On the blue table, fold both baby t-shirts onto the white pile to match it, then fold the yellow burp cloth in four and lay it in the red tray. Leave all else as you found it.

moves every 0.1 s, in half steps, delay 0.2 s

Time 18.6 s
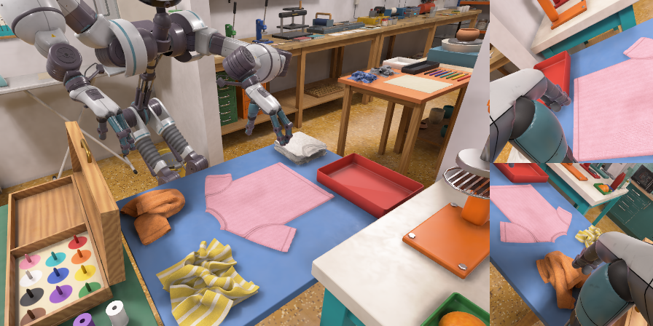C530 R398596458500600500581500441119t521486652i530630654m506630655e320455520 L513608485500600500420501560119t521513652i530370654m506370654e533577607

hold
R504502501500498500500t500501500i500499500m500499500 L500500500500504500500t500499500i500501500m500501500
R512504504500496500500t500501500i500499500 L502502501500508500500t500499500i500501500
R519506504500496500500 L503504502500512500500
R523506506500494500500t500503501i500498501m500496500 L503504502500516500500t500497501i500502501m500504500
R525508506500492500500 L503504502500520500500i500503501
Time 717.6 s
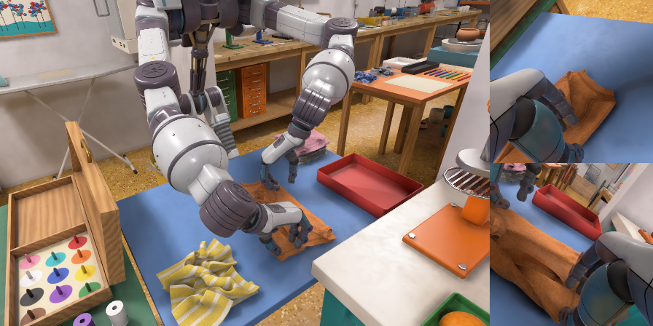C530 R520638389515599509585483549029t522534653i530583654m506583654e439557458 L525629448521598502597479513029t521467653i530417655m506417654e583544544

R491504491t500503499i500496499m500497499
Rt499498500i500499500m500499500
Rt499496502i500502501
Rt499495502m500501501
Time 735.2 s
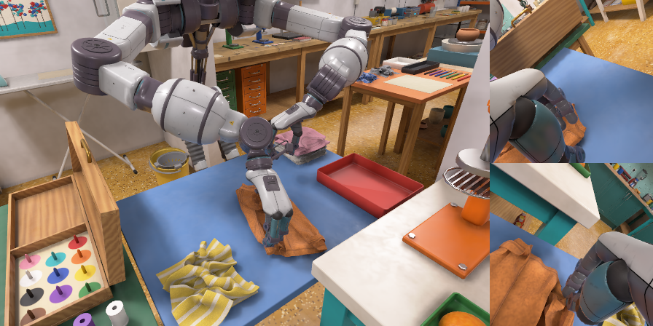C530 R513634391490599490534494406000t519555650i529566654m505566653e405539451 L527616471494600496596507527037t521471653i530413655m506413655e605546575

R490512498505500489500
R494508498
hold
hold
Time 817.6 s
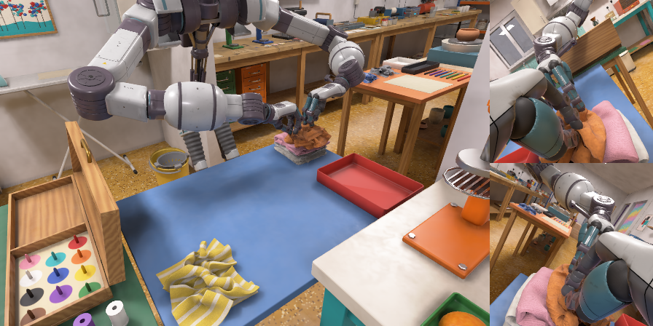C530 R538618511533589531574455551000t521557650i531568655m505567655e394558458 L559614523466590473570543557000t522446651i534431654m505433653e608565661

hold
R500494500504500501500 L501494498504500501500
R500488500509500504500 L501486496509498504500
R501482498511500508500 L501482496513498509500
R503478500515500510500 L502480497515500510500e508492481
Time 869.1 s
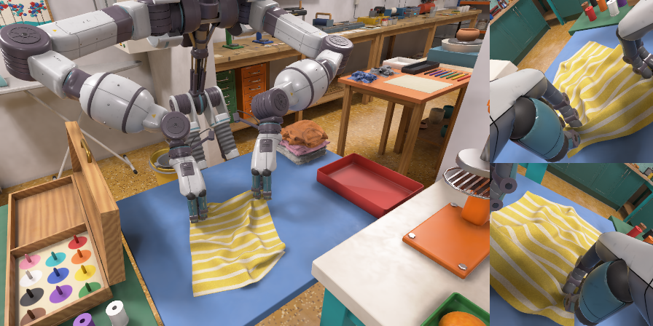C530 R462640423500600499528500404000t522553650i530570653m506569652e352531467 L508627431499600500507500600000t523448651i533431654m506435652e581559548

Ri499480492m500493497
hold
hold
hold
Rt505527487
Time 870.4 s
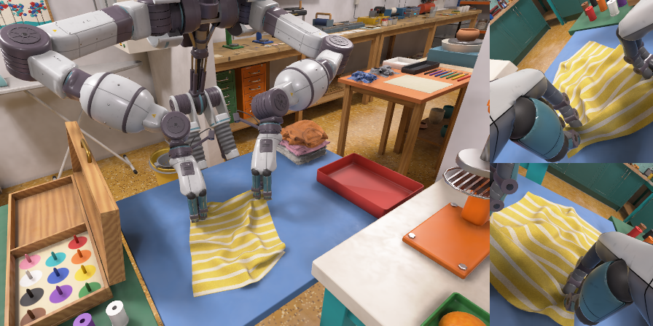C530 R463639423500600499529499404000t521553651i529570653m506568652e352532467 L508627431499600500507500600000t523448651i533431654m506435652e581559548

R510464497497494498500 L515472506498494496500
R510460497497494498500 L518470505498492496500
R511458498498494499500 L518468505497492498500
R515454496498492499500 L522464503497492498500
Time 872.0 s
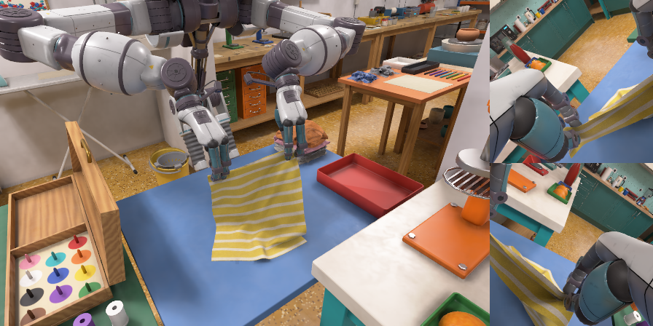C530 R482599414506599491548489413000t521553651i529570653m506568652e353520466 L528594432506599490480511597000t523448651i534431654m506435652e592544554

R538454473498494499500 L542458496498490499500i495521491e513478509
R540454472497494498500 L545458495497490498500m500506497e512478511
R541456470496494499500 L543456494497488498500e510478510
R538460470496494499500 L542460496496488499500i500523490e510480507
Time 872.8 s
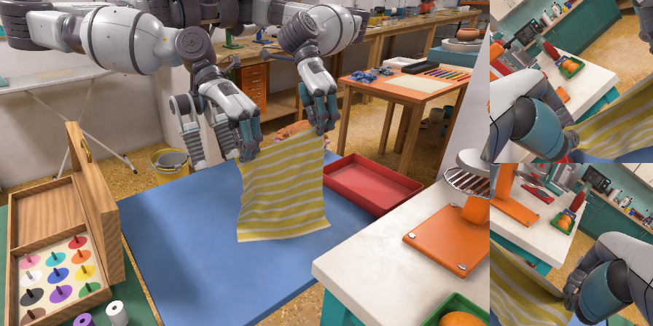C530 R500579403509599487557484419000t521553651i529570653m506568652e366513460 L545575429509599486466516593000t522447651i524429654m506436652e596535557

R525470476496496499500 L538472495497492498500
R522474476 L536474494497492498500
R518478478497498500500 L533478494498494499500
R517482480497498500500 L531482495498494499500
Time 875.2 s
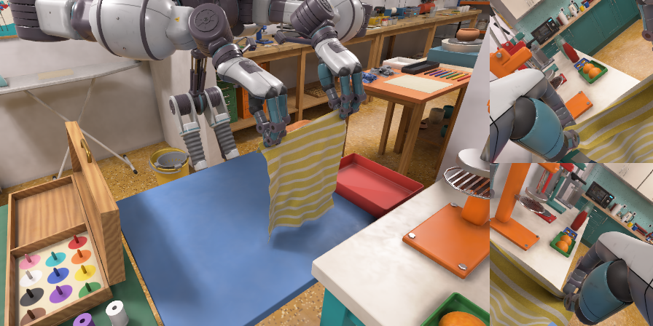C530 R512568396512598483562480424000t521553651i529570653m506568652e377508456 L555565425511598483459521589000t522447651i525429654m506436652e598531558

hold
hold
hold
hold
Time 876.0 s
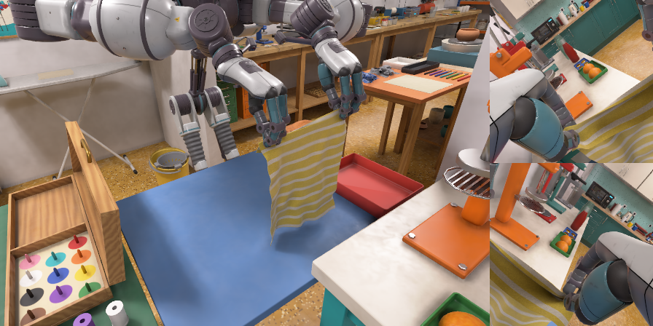C530 R512568396512598483562480424000t521553651i529570653m506568652e377508456 L555565425511598483459521589000t522447651i525429654m506436652e598531558

R500500500 L500502497e498492496
hold
Ri500480491
hold
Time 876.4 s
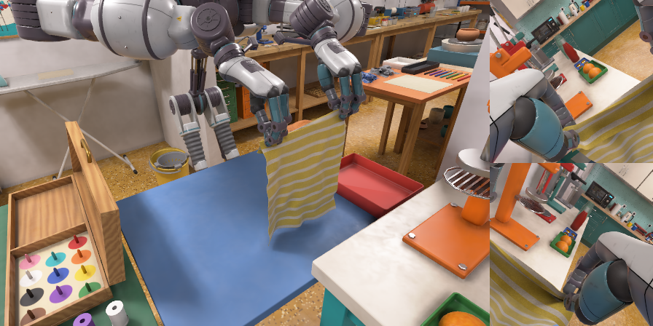C530 R513567397511598483561480424000t521553651i529570653m506568652e378508456 L555565425512598483458521589000t522447651i525429654m506436652e597530557

hold
Rt504527487m500493497
hold
hold
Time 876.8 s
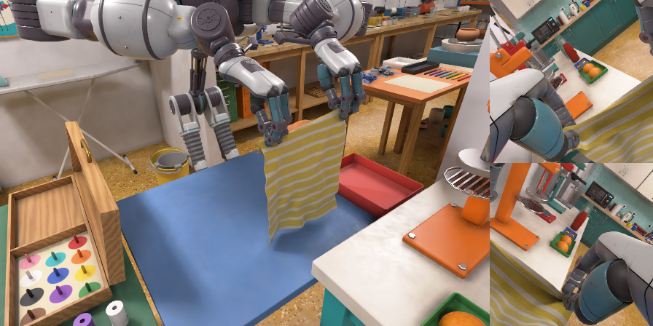C530 R513567397511598483561480424000t522554651i531569653m506567652e378508456 L555565425512598483458520589000t522447651i525429654m506436652e597530557

hold
Rt504528487
hold
hold
Rm501493497
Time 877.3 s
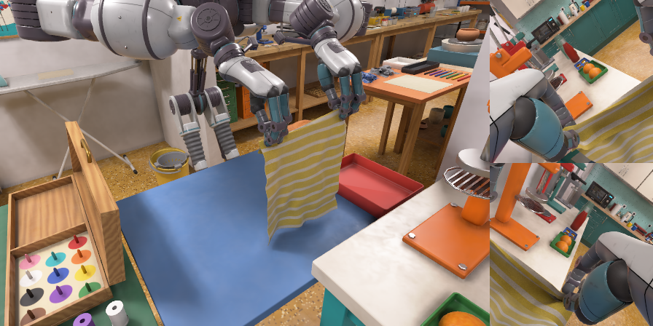C530 R513567397511598483561480424000t522554651i531569653m505567652e378508456 L555565425512598483458520589000t522447651i525429654m506436652e597530557

Ri498479491
hold
hold
hold
Rm501493497
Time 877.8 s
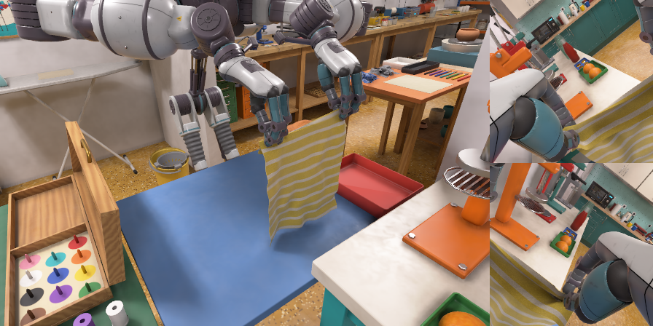C530 R513567397511598483561480424000t521554651i530570654m506567652e378508456 L555565425512598483458520589000t522447651i525429654m506436652e597530557

hold
R498502496 L503502500
R502502490e506494499 L506502492498500499500
R509502484498502499500e515494496 L509502484
R513502478 L512504479498500499500
R515504476498500499500 L515504476
R517502475497500498500 L516502474498500499500
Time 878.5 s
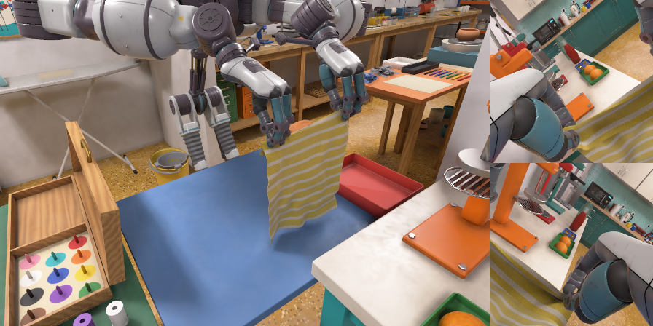C530 R515567395512598482561479423000t522554651i530570654m506567652e379507455 L556565423512598482458521588000t522447651i525429654m506436652e597530556

R515502476 L515504476497500498500
R515502476497500498500 L515506476
R518502474497500498500 L516506474497500498500
R521506471497500498500 L519508469e490500490
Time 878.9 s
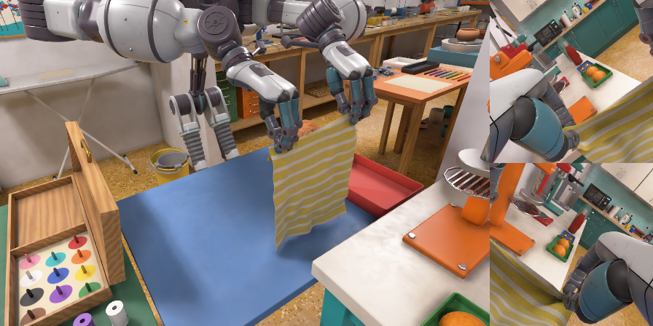C530 R518568390513597481561477424000t521554651i529570654m506567652e383508454 L559565417513597481458523588000t522447651i525429654m506436652e595530554

R519510469 L520512468e490500490
R515514476 L516514477498500499500e493504493
R506520487 L507520490e497512498
R497520505 L495522507e503512507
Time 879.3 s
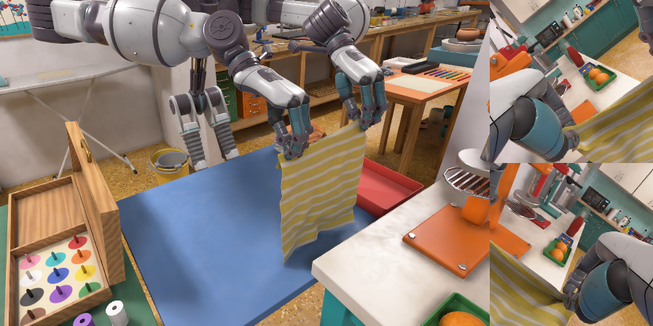C530 R522569384514597480561476424000t521554651i529570654m506567652e388509453 L563567411514597480458524588000t522447651i525429654m506436652e593530552

R486520520 L486522520500500500500
R479524529500500500500 L480524528502500501500
R479522529502500501500 L479522529
R480522528e477502505 L482520529
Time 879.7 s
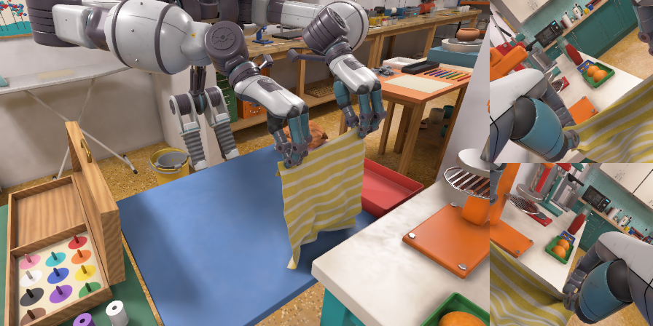C530 R521574385514597480560475424000t521554651i529570654m506567652e388511453 L562572413514597480459524588000t522447651i525429654m506436652e593533552

R482522529502500501500 L482522529502500501500
R482522529 L482522529
R479522529503500502500 L479520529502500501500e510506514
R479524529 L479524529503500502500
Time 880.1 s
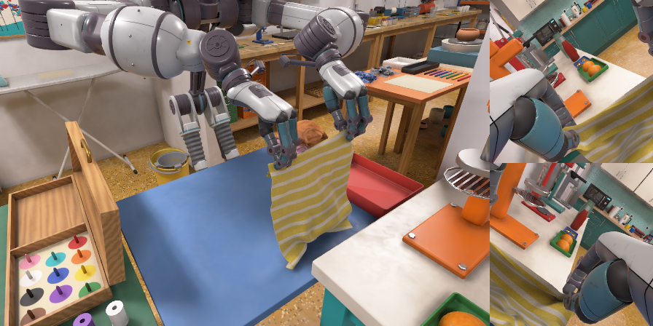C530 R517579392513597480561476424000t521554651i529570654m506567652e383513454 L558576419513597480458524588000t522447651i525429654m506436652e595536555

R480526528 L480526528
R483530527 L483530527
R483528525 L484528526
R482530526502500501500 L482528526
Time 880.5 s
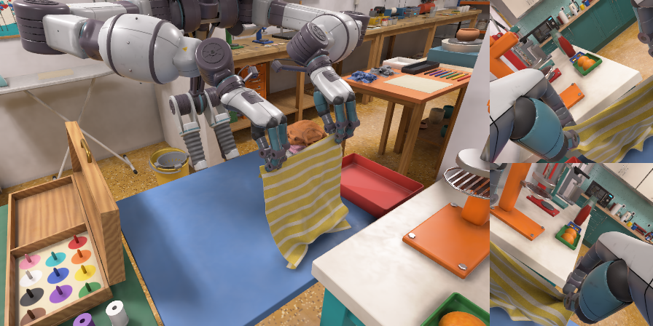C530 R512584398513597481561478424000t521554651i529570654m506567652e378515455 L554582426512597481458522588000t522447651i525429654m506436652e596539558

R483530527e484506506 L482532526502500501500
R483530525 L483532527
R484532526 L484530526
R482534526502500501500 L483534527e506514509
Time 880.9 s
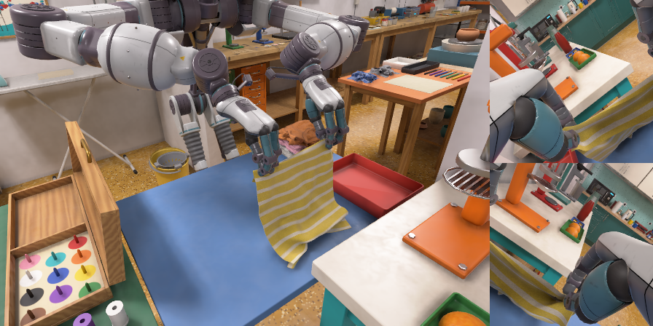C530 R509590404512598482561478424000t521554651i529570654m506567652e374518456 L550588431512598482458522588000t522447651i525429654m506436652e597543561

R483532525 L483532525502500501500e504510508
R483530525 L483530525
R484530526502500501500 L483528525
R483532527 L483532527503500500500
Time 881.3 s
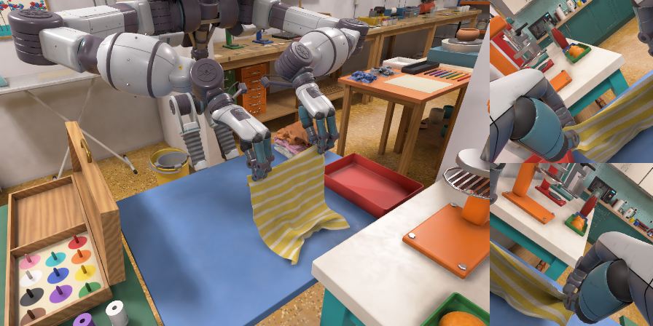C530 R505597409512598482561479424000t521554651i529570654m506567652e371521458 L546595437512598482458521588000t522447651i525429654m506436652e598546563

R484530526502500501500e487508505 L484532526
R483530525e489506505 L484530526502500501500
R483530525502500501500 L484530526
R483530525 L483530525502500501500
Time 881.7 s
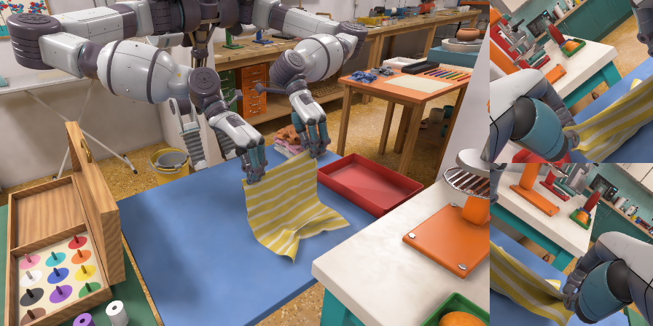C530 R502603414511598483561480423000t521554651i529570654m506567652e368523459 L543600442512598483458520588000t522447651i525429654m506436652e599550565

R484528523502500501500 L483530525e500512507
R484528523 L484528523502500501500
R484530523502500501500 L484528523
R485530521 L485530524503500502500
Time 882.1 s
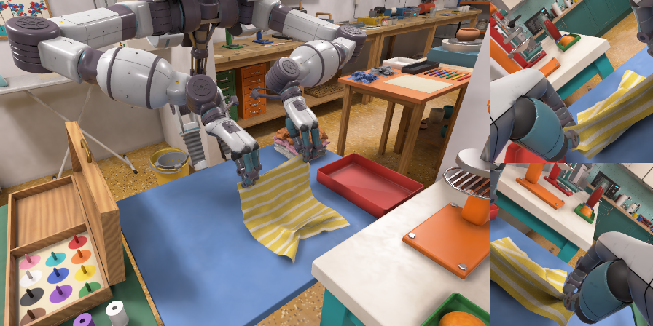C530 R498610420511598484561481423000t521554651i529570654m506567652e365526460 L539607448511598484458520589000t522447651i525429654m506436652e599554567

R485528521502500501500 L487528522
R485526521 L485526521
R485526521502500501500 L485526521
R487526522 L488524521502500501500e499508504
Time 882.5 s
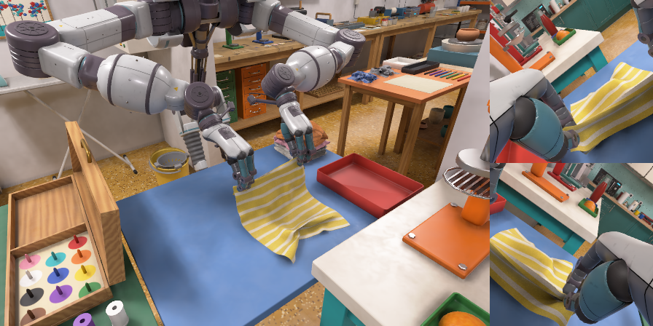C530 R495616425510598485561482423000t521554651i529570654m506567652e363529461 L536614452510598485458518589000t522447651i525429654m506436652e599557569

R488524521502500501500 L488524521
R487522518e496502502 L486522520503500500500
R487522518503500502500 L486524520
R487522518 L490522517503500502500
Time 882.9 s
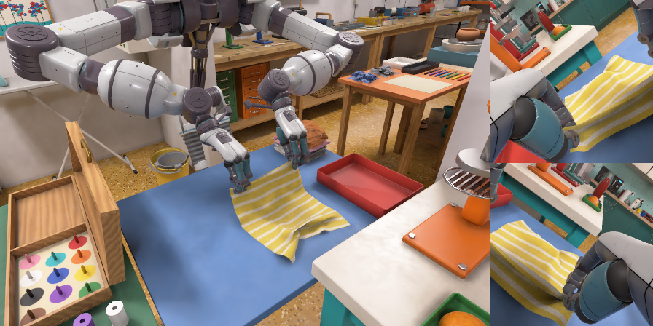C530 R492621429510599486561483423000t521554651i529570654m506567652e361531462 L533619457509599486458517589000t522447651i525429654m506436652e598560571

R488522516 L490522517
R488520516502500501500 L488520516
R490518515 L488520516
R490518515502500501500 L490518515502500501500e499504504
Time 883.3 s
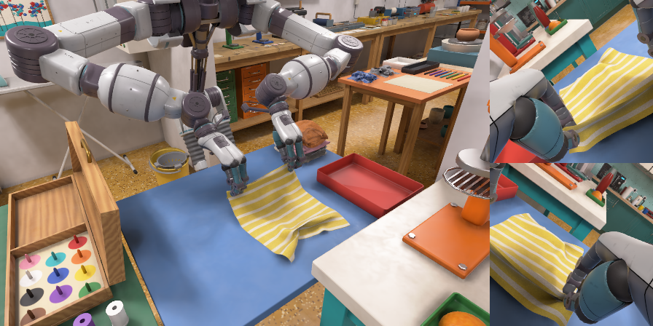C530 R489626433509599487562485423000t521554651i529570654m506567652e360532463 L530624461508599487458515589000t522447651i525429654m506436652e598563572

R492518514 L492516514
R494510508 L494508508
hold
L500500500
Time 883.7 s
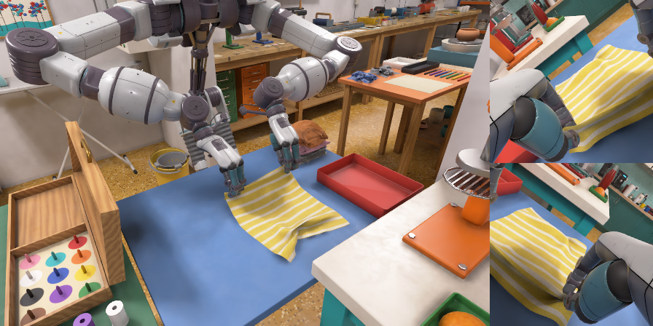C530 R487630436508599488562486423000t521554651i529570654m506567652e359533464 L528627464508599488457514589000t522447651i525429654m506436652e598565573

hold
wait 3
R502500501 L503498500
hold
hold
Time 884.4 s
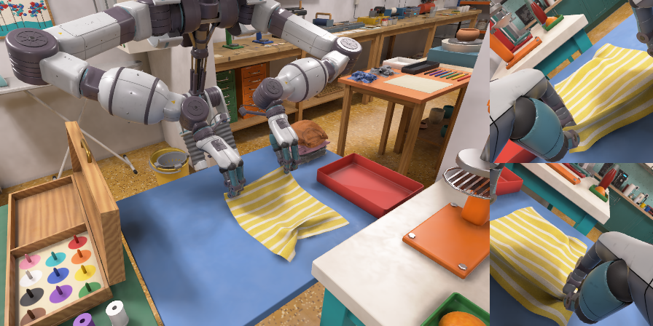C530 R487630436508599488562486423000t521554651i529570654m506567652e358534464 L528627464508599488457514589000t522447651i525429654m506436652e597566573

hold
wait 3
R495500504502500501500 L494502505502500501500
R490502510 L488504511
R487504515503500502500 L484506516502500501500
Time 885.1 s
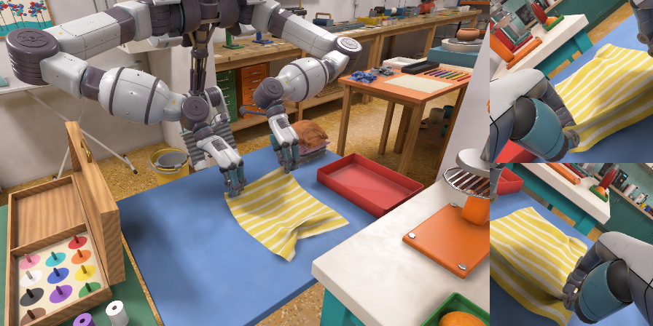C530 R487630437508599488562486423000t521554651i529570654m506567652e359534464 L528627464508599488457514589000t522447651i525429654m506436652e598565573

R482506519 L482506519503500502500
R481506521503500502500 L479506519503500502500
R479508522505500503500 L476508520505500503500e496504495
R479508519505500503500 L476510520505500503500e496502495
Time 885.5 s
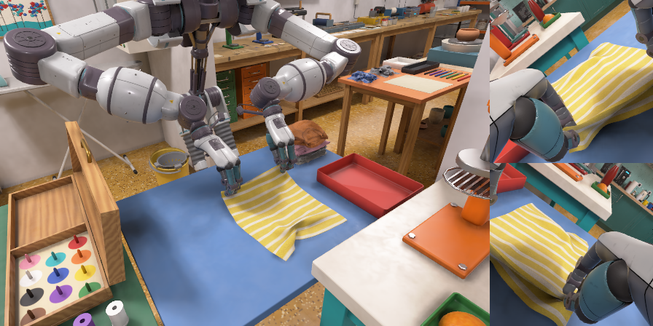C530 R485631439507599490562488422000t521554651i529570654m506567652e356534465 L525628467507599490457512590000t522447651i525429654m506436652e597567574

R479510519505500503500 L479508519506500502500
R479510519507500505500 L480508518508500503500
R480510518507500505500e493490503 L480508518507500505500
R484506516505500503500e493490503 L482506515505500503500
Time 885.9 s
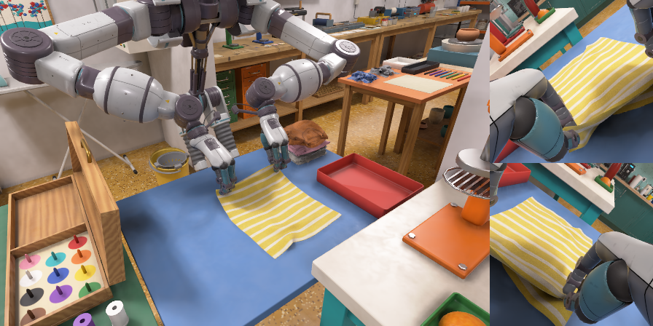C530 R479633445504600494562492422000t521554651i529570654m506567652e353534467 L520630472505600494457508590000t522447651i525429654m506436652e596568573

R488504514503500502500 L486504512503500502500
L493502507503500502500
R496502502502500501500
R500500500 L501500498
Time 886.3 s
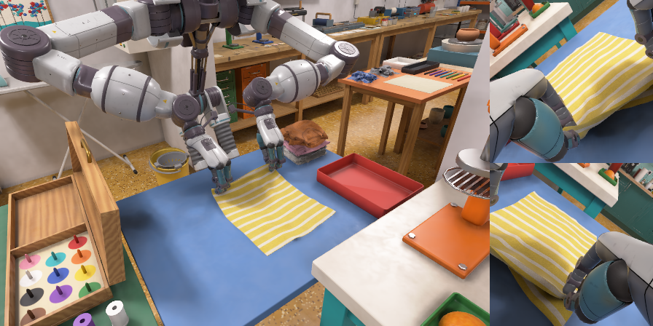C530 R476634447502600496562496422000t521554651i529570654m506567652e351532468 L517631475502600497457504590000t522447651i525429654m506436652e595569573

hold
hold
hold
R502492497507500505500 L502492497505500503500
R505482493513500509500 L505482493511500508500
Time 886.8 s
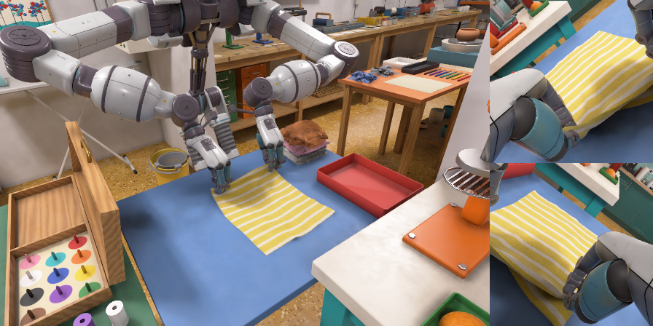C530 R476634448502600497562497422000t521554651i529570654m506567652e351532468 L516632475502600498457503590000t522447651i525429654m506436652e595570573

R507474490519500511500 L507474490518500513500
R507474490522500513500 L507472490521500515500
R507470490524498515500 L506470487523500516500e503472482
R507470490523498516500 L506470487523500516500e502470480
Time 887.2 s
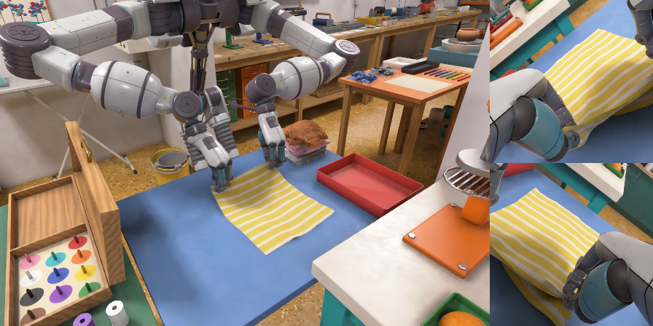C530 R476631447496600505562506422000t521554651i529570654m506567653e354530466 L517629474497600505457494590000t522447651i525429654m506436652e596567571

R509472491521500515500m500492496 L508472489520500514500
R507478490518500513500e532476483 L506480492517500510500
R505486493510500507500 L503486495510500507500
Rt505528486
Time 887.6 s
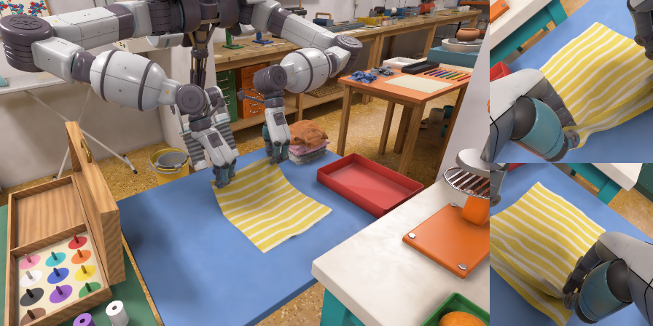C530 R477625446486597521561526425000t521554651i529570654m506567653e359525463 L518623473486597521459475588000t522447651i525429654m506436652e596562568

R499500502
hold
hold
hold
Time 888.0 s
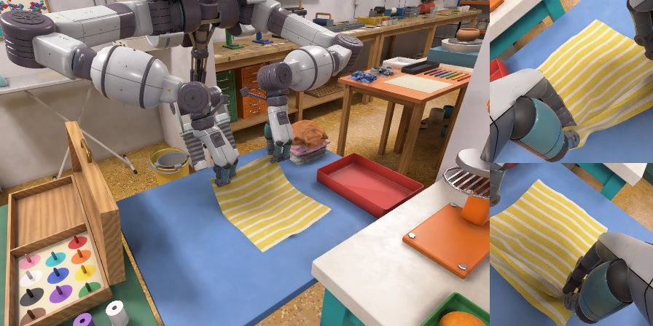C530 R478623445483595525560531426000t521554651i529570654m506567653e362522461 L518621472483595525460470586000t522447651i525429654m506436652e596561567

hold
R500506500 L500506500
R501512498 L501512498
R502518497 L502518497501500498500
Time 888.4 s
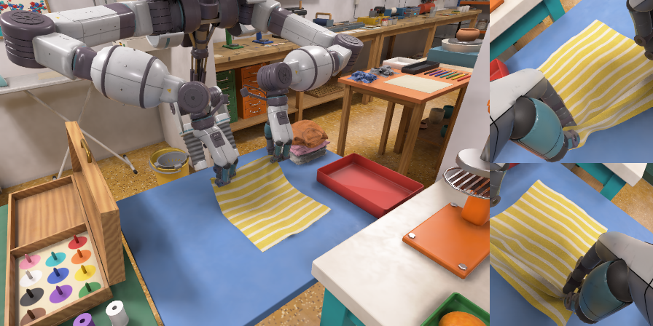C530 R478623445483595525560530426000t521554651i529570654m506567653e362522461 L518621472483595525459470586000t522447651i525429654m506436652e596561567

R502520497498500499500 L502520497500500497500
R502522497495500497500 L502522497495500497500
R502522497493500495500 L502524497493500495500
R505524496490500493500 L503524495490500493500
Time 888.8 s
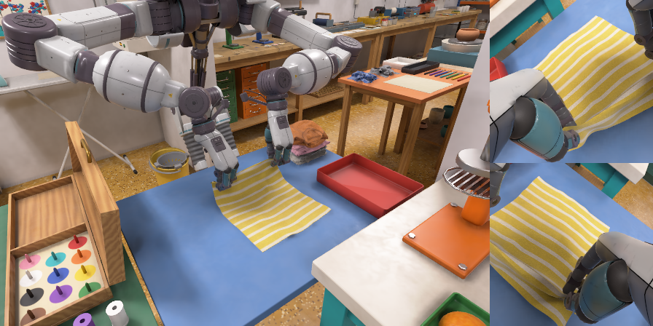C530 R478627444483595525560530426000t521554651i529570654m506567653e363524461 L519625472484596525459471586000t522447651i525429654m506436652e595563567

R505526493487500491500 L503526495489500492500
R502526494487502491500 L502526497487500491500
R500522497487502491500 L502522497487500491500
R500518500485500490500 L501518498486500492500e501506508
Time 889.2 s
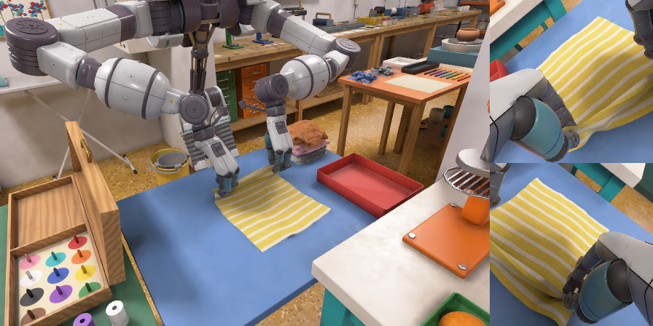C530 R479633443488598517561521424000t521554651i529570654m506567653e362527462 L520630470489598518458479588000t522447651i525429654m506436652e595565568

R500516500485500490500 L499516502486500492500
R497514500486500492500 L499514502487500491500
R499512502487500494500 L499512502487500491500
R499510502490500493500 L499508502489500492500
